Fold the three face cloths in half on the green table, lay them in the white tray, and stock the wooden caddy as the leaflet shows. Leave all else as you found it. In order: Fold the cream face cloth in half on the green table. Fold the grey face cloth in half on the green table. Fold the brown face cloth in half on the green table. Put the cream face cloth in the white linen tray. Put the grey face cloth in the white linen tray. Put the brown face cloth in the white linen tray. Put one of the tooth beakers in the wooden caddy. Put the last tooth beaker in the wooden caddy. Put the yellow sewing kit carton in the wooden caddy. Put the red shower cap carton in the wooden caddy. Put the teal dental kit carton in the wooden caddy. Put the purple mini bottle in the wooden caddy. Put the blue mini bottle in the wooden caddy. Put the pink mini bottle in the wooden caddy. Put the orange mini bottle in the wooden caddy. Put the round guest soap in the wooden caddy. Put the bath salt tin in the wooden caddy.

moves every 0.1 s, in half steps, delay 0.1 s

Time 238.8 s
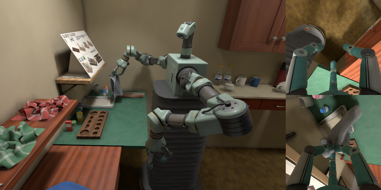C525 R448605576448585499544526414006t500488644i505507643m488504645e513585630 L524652393500600500457500410060t500538646i533481646m467481646e576563355

hold
hold
hold
hold
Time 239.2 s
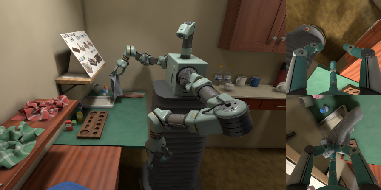C525 R448605576447585499544526414006t500488644i505507643m488504645e513585630 L524652393500600500457500410060t500538646i533481646m467481646e576563355

hold
hold
hold
hold
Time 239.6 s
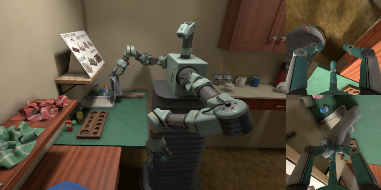C525 R448605576447585499544526414006t500488644i505507643m488504645e513585630 L524652393500600500457500410060t500538646i533481646m467481646e576563355

hold
hold
hold
hold
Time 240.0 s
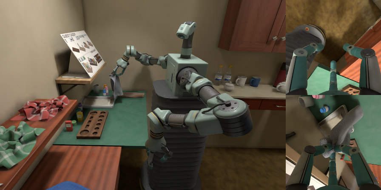C525 R448605576447585499544526414006t500488644i505507643m488504645e513585630 L524652393500600500457500410060t500538646i533481646m467481646e576563355

hold
hold
hold
hold
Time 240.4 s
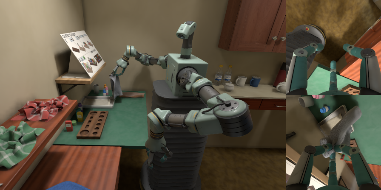C525 R448605576447585499544526414006t500488644i505507643m488504645e513585630 L524652393500600500457500410060t500538646i533481646m467481646e576563355

hold
hold
hold
R509496500502494496500
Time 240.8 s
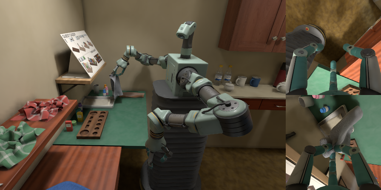C525 R448605576447585499544526414006t500488644i505507643m488504645e513585630 L524652393500600500457500410060t500538646i533481646m467481646e576563355

R516496499503490495500
R524496496504482491500
R531498496504476488500
R534498495505472487500
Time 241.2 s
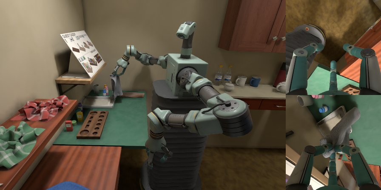C525 R451605575451587497550526417006t500488644i505507643m488504645e514583630 L524652393500600500457500410060t500538646i533481646m467481646e576563355

R536498496505470487500
R536498496505470485500
R536498496505470485500
R536498496505470485500
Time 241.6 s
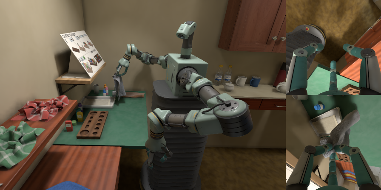C525 R457605574459591492566523428006t500488644i505507643m487504645e516582632 L524652393500600500457500410060t500538646i533481646m467481646e576563355

R536498496506470487500e500498500
R536498496506472487500
R537498494506472487500
R535498493505472485500
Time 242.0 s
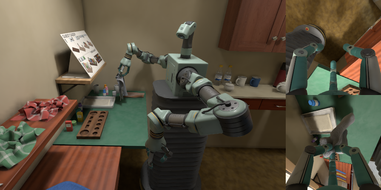C525 R462606573467594489577520440006t500489644i505507643m487503645e516581632 L524652393500600500457500410060t500538646i533481646m467481646e576563355

R534498495505470485500
R530498495505474487500m528488480
R524500496503480490500
R514506498
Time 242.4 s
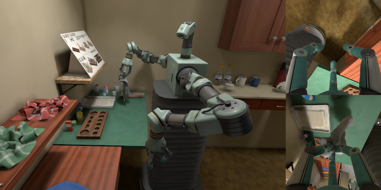C525 R468606572477597487588515455006t500489644i505508643m487503645e516579632 L524652393500600500457500410060t500538646i533481646m467481646e576563355

R506516501
R499528502
R496538503
R495542502
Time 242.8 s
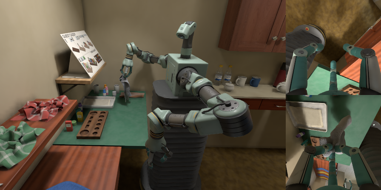C525 R469608572480597487590513458006t500489644i504508643m487503645e516580632 L524652393500600500457500410060t500538646i533481646m467481646e576563355

R490542502501502503500
R486542502500504504500
R480540504499506506500
R476538504497508505500e502540492
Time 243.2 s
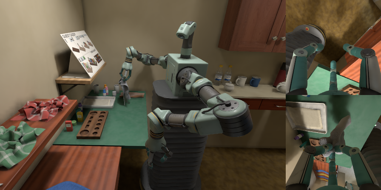C525 R467617572478597488589515457006t500489644i504508643m487503645e518587632 L524652393500600500457500410060t500538646i533481646m467481646e576563355

R473536504497510505500e499540488
R474536503497510505500
R474536503496510507500
R473536504498510508500
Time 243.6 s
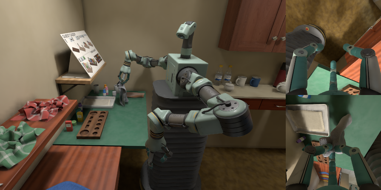C525 R462623572475596487587516453006t500489644i505508643m487503645e518592631 L524652393500600500457500410060t500538646i533481646m467481646e576563355

R473536504496512507500
R471534504497514510500
R470532505496518509500
R469532504495520511500
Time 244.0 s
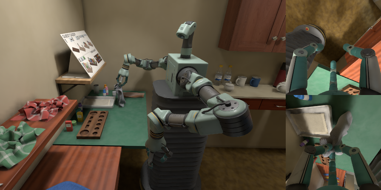C525 R457630573469594488582519445006t500489644i505507643m487503645e519599629 L524652393500600500457500410060t500538646i533481646m467481646e576563355

R468530506495522511500t500518489
R469530504495524513500
R468530506495524513500
R469530504495524513500
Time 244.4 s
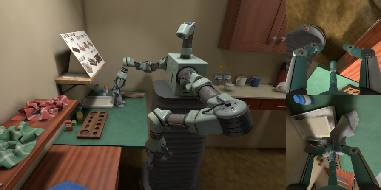C525 R451635574462592489572523435006t500488644i505507643m488503645e520604627 L524652393500600500457500410060t500538646i533481646m467481646e576563355

R469530504494522513500
R473526504495520511500e503538481
R480520504496516509500
R489510504
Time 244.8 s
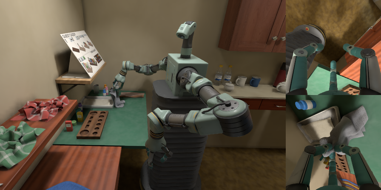C525 R445640574455589491563525426006t500488644i505507643m488503645e521609625 L524652393500600500457500410060t500538646i533481646m467481646e576563355

hold
hold
hold
R494500499501502503500
R482504500500502504500
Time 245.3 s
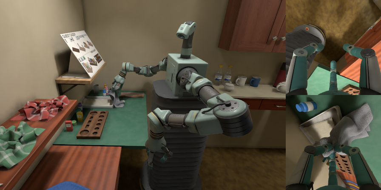C525 R444642575453588493559525424006t500488644i505507643m488503645e521611624 L524652393500600500457500410060t500538646i533481646m467481646e576563355

R465508498500504509500
R453512501498506513500
R447514498499506515500
R446514500499508515500
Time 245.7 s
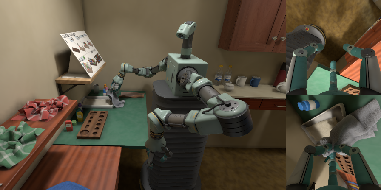C525 R439643574449586493557527422006t500488644i505507643m488503645e519614621 L524652393500600500457500410060t500538646i533481646m467481646e576563355

R446514500499506515500
R446514500499508515500
R445514502499506515500e485532463
R445514499499508515500
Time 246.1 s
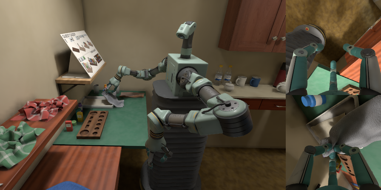C525 R429646574442582495551532420006t500488644i505507642m488503645e517618617 L524652393500600500457500410060t500538646i533481646m467481646e576563355

R445514502497508514500
R445514502498508513500
R445514502496508512500
R445516502496508512500
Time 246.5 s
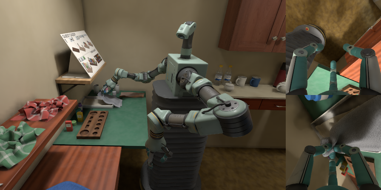C525 R419649574436577497545534418006t500488644i505507642m488503645e515623611 L524652393500600500457500410060t500538646i533481646m467481646e576563355

R446516500496508512500
R448516501496506512500
R454512502496506512500
R466510501497504510500
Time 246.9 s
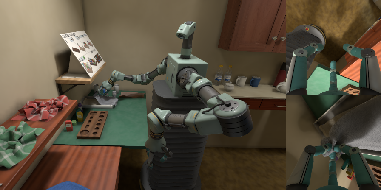C525 R409652574431573498539535415006t500488645i506506642m488503645e511625605 L524652393500600500457500410060t500538646i533481646m467481646e576563355

R481504502
R493500501
hold
hold
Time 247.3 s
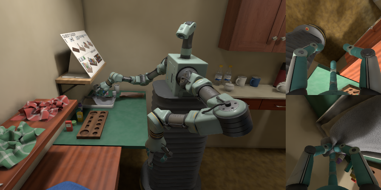C525 R404653574428570499537536414006t500488645i506506642m488503645e510626603 L524652393500600500457500410060t500538646i533481646m467481646e576563355

hold
R495502502
R484506501
R470514503500502500500
R461520503
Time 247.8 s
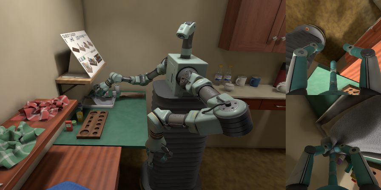C525 R402654574428570499537536414006t500488645i506506642m488503645e508626601 L524652393500600500457500410060t500538646i533481646m467481646e576563355

R453522503
R454524502
R454524502499500497500
R459530502499500493500
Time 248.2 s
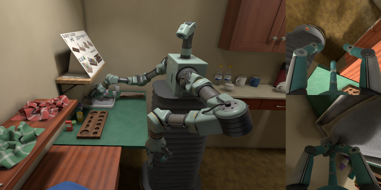C525 R394659575429570499536536414006t500488645i506506642m488503645e503624596 L524652393500600500457500410060t500538646i533481646m467481646e576563355

R459532502500500487500
R462534501500500482500
R469530500500500482500
R477522502500500487500
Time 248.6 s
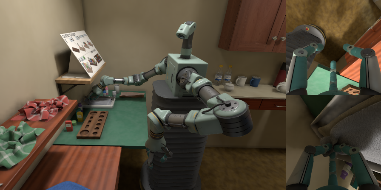C525 R387665575436576499540532414006t500488645i506506642m488503645e494619588 L524652393500600500457500410060t500538646i533481646m467481646e576563355

R488512501500500491500
hold
hold
hold
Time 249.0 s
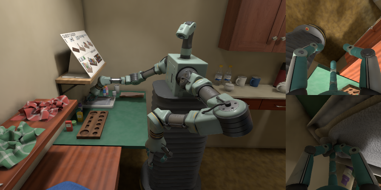C525 R385667575439579499541531414006t500488644i506506642m488503645e491617585 L524652393500600500457500410060t500538646i533481646m467481646e576563355

hold
R510498503
R516498504t500518489m527488481
R518496505500502500500t500510494i490491492m518493488
R512494504t500495500i506500501m501503498
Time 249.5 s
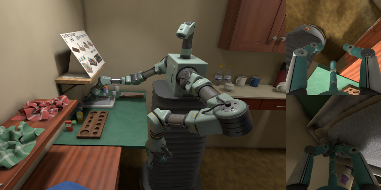C525 R386667575439579499541531414006t500488645i506506642m488503645e492618586 L524652392500600500457500410060t500538646i533481646m467481646e576563355

R504492502t500485502i518507504m488510501
R501490503499500497500t500484502i520509504m486512502
R500488500t500486501i517509503m485511502
R502488501t500495500i512506502m493505501
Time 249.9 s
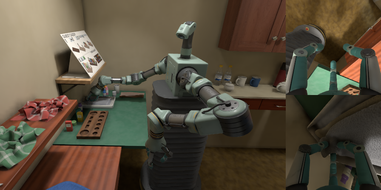C525 R387666575439580499540530414039t500471647i522513646m476514646e492618587 L524652392500600500457500410060t500538646i533481646m467481646e576563355

R502490501i509504501m498501500
R504490502499500497500m501499500
R502490501i505503501
R504488502i503502501
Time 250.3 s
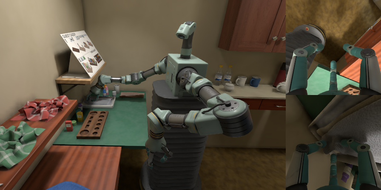C525 R387664575440580499541529414045t500470646i529516646m474515646e492617587 L524652393500600500457500410060t500538646i533481646m467481646e576563355

R510482503501500507500i501501501
R521470502500500513500t500494500i506504500m495503500
R545460505499500520500t500491500i509506500m492505500
R567452505499500520500i505503499e567540558
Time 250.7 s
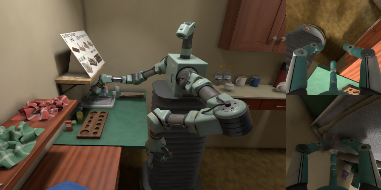C525 R388662575437578500540531414051t500468646i532518647m473516646e494618589 L524652392500600500457500410060t500538646i533481646m467481646e576563355

R589452506i501500499
R600456506i498499500m498501500
R606460511501500498500
R602466511500500496500
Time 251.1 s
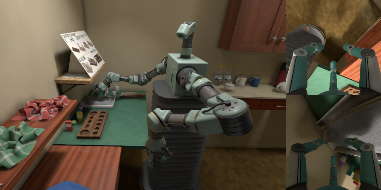C525 R402654576432573499537534414062t500462646i535520646m467519646e506624600 L524652393500600500457500410060t500538646i533481646m467481646e576563355

R573476510
R540486505
R513494502499500497500
hold
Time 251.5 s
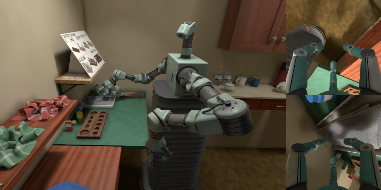C525 R414650577433574500538534414062t500461646i534520647m467519646e514624608 L524652393500600500457500410060t500538646i533481646m467481646e576563355

hold
R535494515499500488500
R570488531500500478500
R597484547501500467500
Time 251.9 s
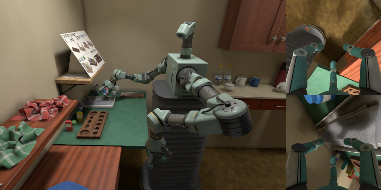C525 R416650578436577499539532414062t500461646i534520647m467519646e514624609 L524652392500600500457500410060t500538646i533481646m467481646e576563355

R604484548501498462500
R603486549499498462500e527448558
R603486549499500462500e528446556
R596490557500500460500e528446552
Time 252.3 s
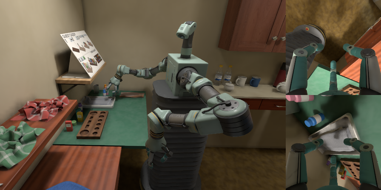C525 R434648586452588499545524414062t500461646i534520647m467519646e519616620 L524652393500600500457500410060t500538646i533481646m467481646e576563355

R589498567500500460500
R577506579500500460500
R570512589500500460500
R566514591500500460500
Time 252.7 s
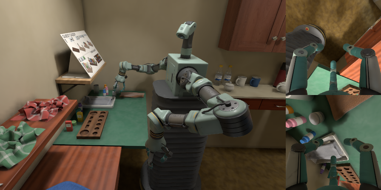C525 R449648597474596500549513414062t500461646i534520647m467519646e525607629 L524652393500600500457500410060t500538646i533481646m467481646e576563355

R561518593500500460500
R552530589500500460500
R537542581500500460500
R524550564500500464500
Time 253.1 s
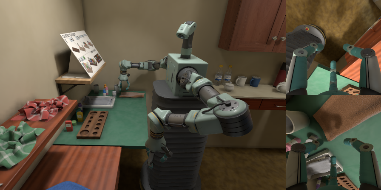C525 R459653612497600499551501414062t500461646i534520647m467519646e528600633 L524652393500600500457500410060t500538646i533481646m467481646e576563355

R509546545501500471500
R504530524
R501514512
hold
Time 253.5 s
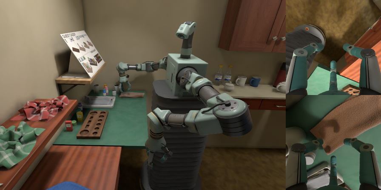C525 R461660620513599499550493414062t500461646i534520647m467519646e524602630 L524652393500600500457500410060t500538646i533481646m467481646e576563355

hold
hold
hold
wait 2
R501496498
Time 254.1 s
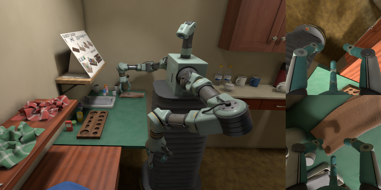C525 R461660620513599500550493414062t500461646i534520647m467519646e524602630 L524652393500600500457500410060t500538646i533481646m467481646e576563355

hold
hold
R500498500
hold
hold
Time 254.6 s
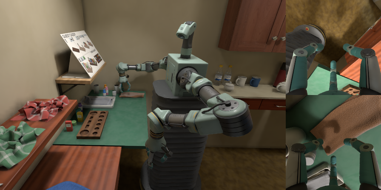C525 R461660620513599500550493414062t500461646i534520647m467519646e523602630 L524652393500600500457500410060t500538646i533481646m467481646e576563355

R499490493500506504500t500508500i492496500m507496500
R495482484500514509500t500511500i489494500m510494500
R490468470501524516500t500511500i489494500m510494500
R486460462501532521500t500502500i498499499m501499500
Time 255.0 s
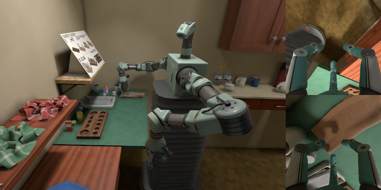C525 R460658618508600499545496411042t500471646i525515647m475515647e524601631 L524652393500600500457500410060t500538646i533481646m467481646e576563355

R482454455501538525500t500507498i491495497m509495497
R481454453500540527500t500503500i497498500m503498500
R478462451496540525500e502500501
R475470452494540521500i499499500m501500500e496506496
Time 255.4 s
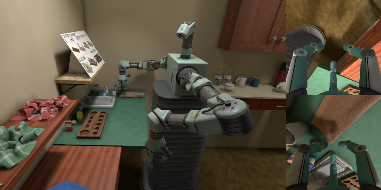C525 R456651610493600500524501403033t500475646i521512646m479512646e526599633 L524652393500600500457500410060t500538646i533481646m467481646e576563355

R472482453490542520500t500509497i488493495m512493495e490516488
R470488453489542517500t500502500i499499500m501499500
R468494453487542518500t500504499i495497499m504497499
R466494452487542518500t500496502i505503503m495503503
